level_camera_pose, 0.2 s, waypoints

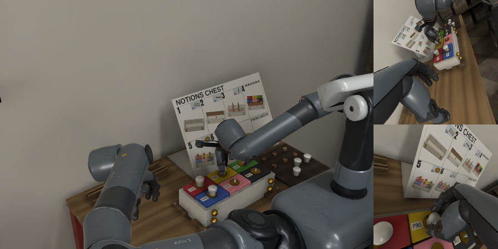R 113 819 1138, 0 100 1, 8 -1 100, 26, tips 17 25 124, 25 68 124, 6 67 125, -14 43 57. L -113 727 845, 0 100 1, -43 0 -90, 66, tips 17 -6 124, 27 -88 125, 6 -88 125, -13 -40 67. Base. Camera 936, 0 50 87, 100 0 0
R528705535500600501508499600026t500500500i500500500m500500500r500500500 L472682461500600501457500410066t500500500i500500500m500500500r500500500 B500500500

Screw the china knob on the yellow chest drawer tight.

R528705535500600501463499593028t500499500i500501500m500503500 Li501499500
